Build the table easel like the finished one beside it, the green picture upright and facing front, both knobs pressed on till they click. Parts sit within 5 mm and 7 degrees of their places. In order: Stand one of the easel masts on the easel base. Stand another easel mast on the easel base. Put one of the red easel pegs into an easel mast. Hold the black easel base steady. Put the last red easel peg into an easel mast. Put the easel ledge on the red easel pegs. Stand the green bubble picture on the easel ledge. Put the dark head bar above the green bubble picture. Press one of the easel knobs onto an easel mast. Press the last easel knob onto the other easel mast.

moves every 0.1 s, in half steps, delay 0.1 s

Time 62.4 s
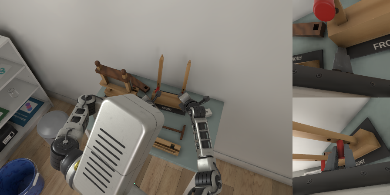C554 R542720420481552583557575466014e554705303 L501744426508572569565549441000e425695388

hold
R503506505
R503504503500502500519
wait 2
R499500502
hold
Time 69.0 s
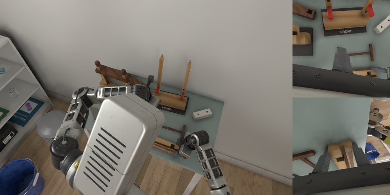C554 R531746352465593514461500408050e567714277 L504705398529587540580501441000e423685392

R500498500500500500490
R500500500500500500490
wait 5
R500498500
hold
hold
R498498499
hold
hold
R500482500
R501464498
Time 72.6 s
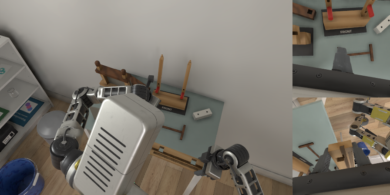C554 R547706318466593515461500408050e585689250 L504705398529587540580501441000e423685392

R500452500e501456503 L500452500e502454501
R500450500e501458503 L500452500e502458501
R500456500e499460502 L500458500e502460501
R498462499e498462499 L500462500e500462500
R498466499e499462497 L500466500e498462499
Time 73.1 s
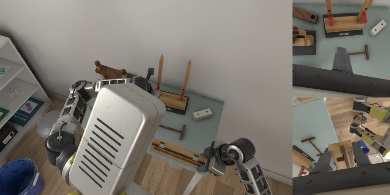C554 R547694318466593515461500408050e585679250 L504693398529587540580501441000e424674392

R500474500e498464493 L500474500e496468499
hold
R500498500
hold
hold
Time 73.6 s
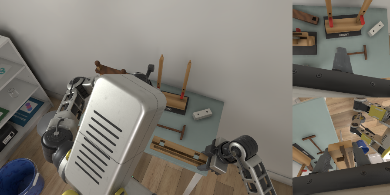C554 R547690318466593515461500408050e585672249 L504689398529587540580501441000e423668392

hold
B498500500
B488500500
B473500500
B458500500
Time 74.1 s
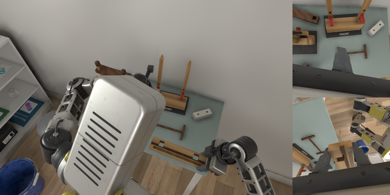C554 R545690316465593514461500408050e584672248 L502689396529587540580501441000e422668390

B450500500
B449500500
B455500499
B467500499
B484500500
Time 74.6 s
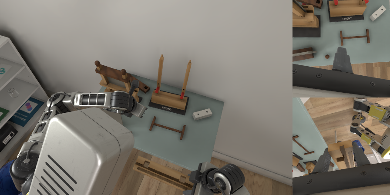C554 R530690295466593515461500408050e569672228 L487688375529587540580501440000e408668371

B498500506
B503500516
B502500528
B500500541
R497498501 B499500552
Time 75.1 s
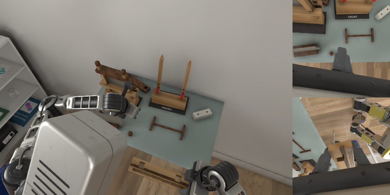C554 R526690299465593513466500406050e568672231 L479688376527587542584501445000e401668366

L497500501 B499500562
B500500569
B500500574
B500500576
L498500499 B500500576
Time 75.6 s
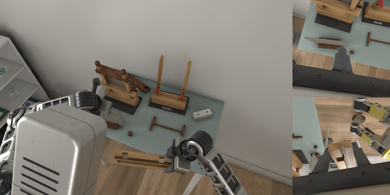C554 R512690318463593504490500400050e569673261 L447688381516587547595501467000e375668353

B500500574
L500500500 B500500570
B500500563
L502500501 B500500554
B500500544
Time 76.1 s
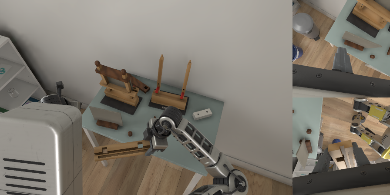C554 R493690334463593494516500401050e563673294 L414688378503587549600501493000e350668331

B500500532
L502500501 B500500519
B501500507
R503498499 B509500500
L502500501 B522500499
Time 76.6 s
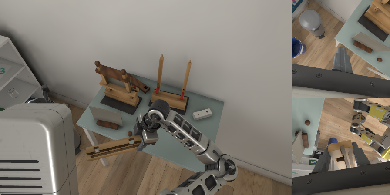C554 R486690338464593491524500403050e558672306 L404688375499587550600501501000e343668321

B536500500
L501504504498500499500 B547500500
B556500499
R499500502 B561500499
L499500502 B563500500
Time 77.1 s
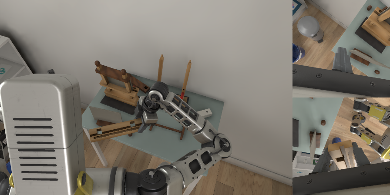C554 R486689360464593491524500403050e558672325 L404688398499587549600500501000e343668341

B561500500
B556500500
B548500500
B538500500
B525500500
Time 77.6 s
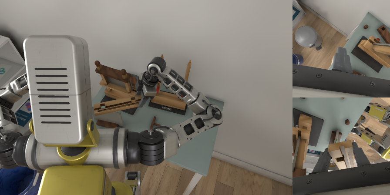C554 R485690391464593491524500403050e557672356 L404689429499587549600500501000e343668373

B511500500
hold
hold
hold
hold
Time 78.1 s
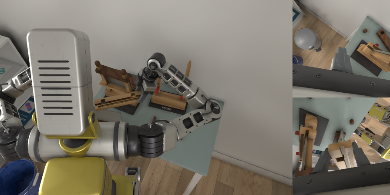C554 R485690395464593491524500403050e557672363 L404688433499587549600500501000e343668379

hold
hold
R506480500499502504500e510482495
R516460503497504509500e519466487
R534440512496510518500
R554428522495516521500
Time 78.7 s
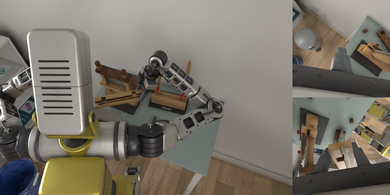C554 R487686395461592491523500403050e559669362 L403688433499587549600500501000e343668379

R571428534496518524500
R578438543497520522500
R585452550498522518500
R590460554498522512500
R593466557500524506500
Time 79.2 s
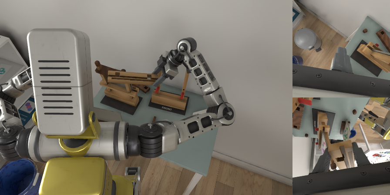C554 R506669405443582496506500400050e566662353 L404688433499587549600500501000e343668379

R593472561500524500500e499476510
R594478566499526491500e493472521
R594482566498526482500e489464526
R588488564498524476500e487454532
R581492559494522473500e483448532 Le500502500
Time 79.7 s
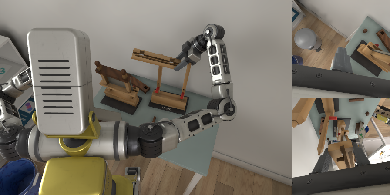C554 R531662421446584508483499401050e565656356 L404688433499587549600500501000e343668379

R564496547494518475500e481454532
R545500536496514480500e484468522
R527508526e490480509
R519512519499502496500e494486506
R509508511e497490503
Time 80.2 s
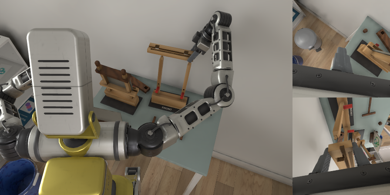C554 R547661432463592511469499405050e561646363 L403688433499587549600500501000e343668379

R503504505
hold
hold
R511504493502500501500
R523510489
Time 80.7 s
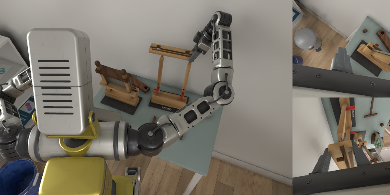C554 R548663433464593511469499405050e560644363 L404688433499587549600500501000e343668379

R525514487
R518514491500500500500
R508512494
R503512497
R499512497497500501500
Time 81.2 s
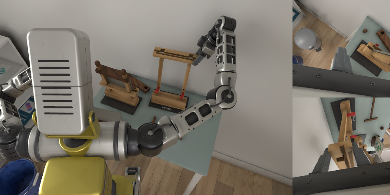C554 R553666431465593511469500405050e563646360 L403688433499587549600500501000e343668379

R499516497495500503500
R497528495490500503500
R498542493488500504500
R497552490485500506500
R498558489485502506500
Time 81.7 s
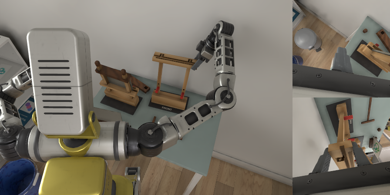C554 R552674429462592504470492405050e563648360 L403688433499587549600500501000e343668379

R497562490
R498562489
R498562489
R498562489
R497562490
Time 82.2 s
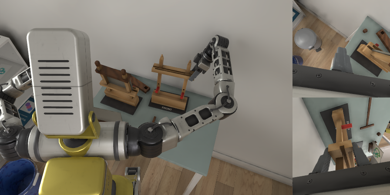C554 R551691426461592499470486406050e565654357 L404688433499587549600500501000e343668379

R497562490
R497562490
R499562489
R499560489
R497554490
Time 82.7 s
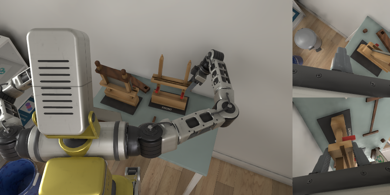C554 R551708423460592499470486406050e566658352 L404688433499587549600500501000e343668379

R498540493
R499524496
R501516498
R500512500
R500508500
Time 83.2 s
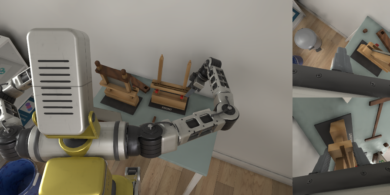C554 R550716422460592499470486406050e567660350 L403688433499587549600500501000e343668379

hold
hold
R500506500499500497520
hold
hold
hold
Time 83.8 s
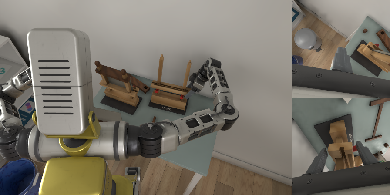C554 R550717422460592499470486406070e567661350 L404688433499587549600500501000e343668379

hold
hold
R508482501 L491490497
R516462501 L475482492
R521442505 L451480490
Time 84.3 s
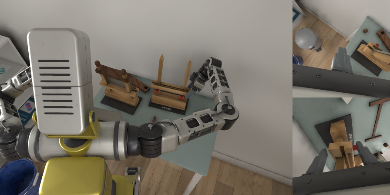C554 R551715422461592499469486406070e567660350 L402687433499587549600500501000e342668379

R527428509501498498500 L427484490
R528412512504490493500 L414492492
R526402511508482488470 L416496493
R521404507510476482500 L434498495
R515412499509472480500 L456498498
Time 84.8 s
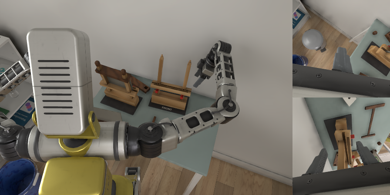C554 R558693424466594500477492403055e566655353 L383684431499587549600500501000e330665367

R507424492509470480500 L477500499
R501436485507468479500
R494446481507468479500
R488452479506468481500
R482458477504466482500e503476491
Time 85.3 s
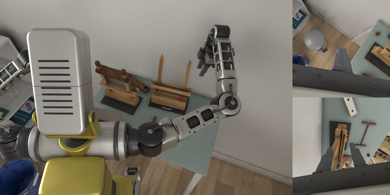C554 R559674421485599500505501400040e566649355 L378684430499587549600500501000e326664363

R481464475503466484500e505470485
R477470473501466484500e505470479
R473474474501466484500e504470482
R469476473501466485500e503470484
R465480471499466485500e503474486
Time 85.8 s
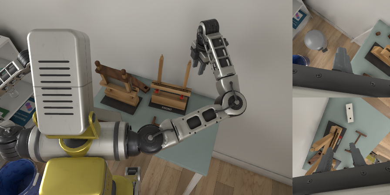C554 R552665414501600501536500407040e567642351 L379684430499587549600500501000e326665363

R463484473498466487500e499474489
R458486473496464486500e496472492
R458490473496464488500e494474498 L500500500
R456492475496466488500e496480499
R453494476495466490500e492476504
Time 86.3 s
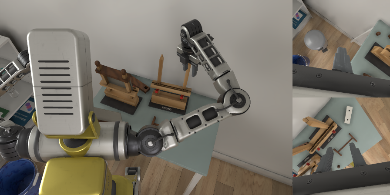C554 R542662407514599501564491424040e567635348 L378684430499587549600500501000e326665363

R450496474493464489500e491478508
R447498476492464491500e490480511
R446502478492464491500e486470510
R444504479492464493500e482460509
R442504478492464493500e478454509
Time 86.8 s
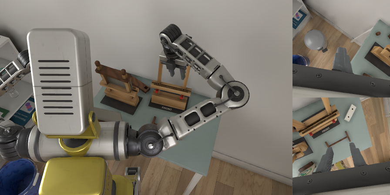C554 R528661400524597501584480450040e564629350 L379684430499587549600500501000e326665363

R441506480491464495500e475456513
R441508482489464494500e472464520
R438512483489464496500
R436514485491464497500
R435514486490464499500
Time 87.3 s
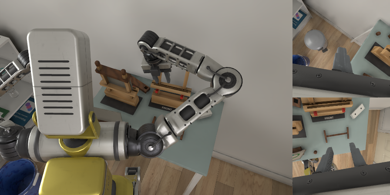C554 R512664395528596501594472482040e557618355 L379684430499587549600500501000e326665363

R432516488489464501500
R432518490489464501500
R432520490489464501500
R431522491489464501500e450484540
R430522493489464502500e449486540
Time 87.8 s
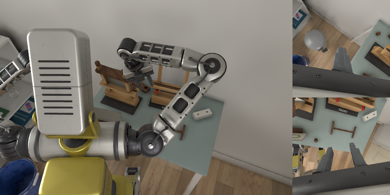C554 R493668392529596501594471518040e546614365 L379684430499587549600500501000e326665363

R430524495490464505500e449494540
R429526497490464505500e450502540
R430528500490464505500e449506540
R430528500491464508500e449510538
R430530500491464508500e452514536
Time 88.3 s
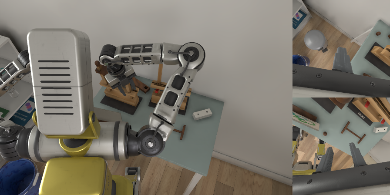C554 R474675392525597501583478551040e532612377 L379684430499587549600500501000e326665363

R432532502490464509500e452518535
R433534505492464510500
R435536505494464511500e459534535
R437538504494464511500e461540533
R441540505494464511500
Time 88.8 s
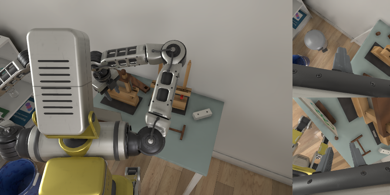C554 R456684393517599501563489577040e519618386 L379684430499587549600500501000e326664363

R445542507496464513500
R449544506497466514500
R459546503497466514500
R470546502497468514500
R483540501498476512500
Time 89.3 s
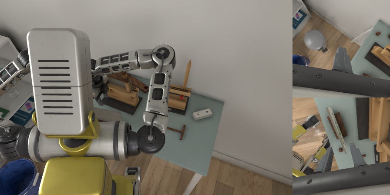C554 R443696394505600501535498594040e512628392 L379684430499587549600500501000e326664363

R494530498497484508500
R499514497499492504500
R500504500
hold
hold
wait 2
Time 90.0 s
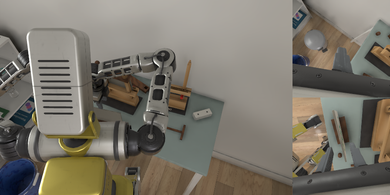C554 R442701394500600500526500597040e513633394 L379684430499587549600500501000e326664363

L501500498
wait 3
R500516500
R501534498
R499554496
R499562497
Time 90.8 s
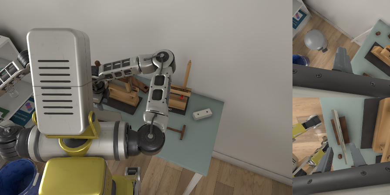C554 R442706394500600500526500597040e512635394 L379684430499587549600500501000e326664363

R501558498
R500546500
R500534500
R500526500
hold
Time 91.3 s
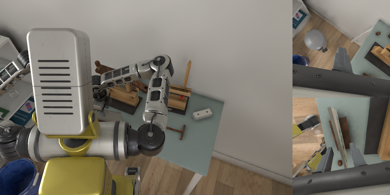C554 R442719393500600500526500597040e511642396 L379684430499587549600500501000e326664363

R500504500
hold
R500500500500500500460
hold
hold
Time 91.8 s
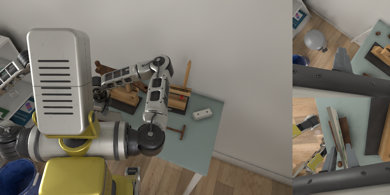C554 R442720393500600500526500597007e511643396 L379684430499587549600500501000e326664363

hold
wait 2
R500486500
R500472500
R500462500e506472496
R500462500
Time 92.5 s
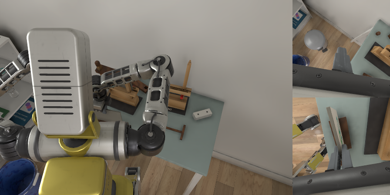C554 R442717393500600500526500597005e511642396 L379684430499587549600500501000e326664363

R501468498500506500500
R503476497500514500500
R505474491500524500500
R510466484500532500500
R513460479500536500500
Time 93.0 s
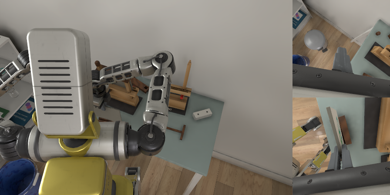C554 R442709393500600500535500594005e512636395 L379684430499587549600500501000e326665363

R515456475500536500500
R517454476500538500500
R518454477500538500500
R522456478500538500500
R524456479500538500500
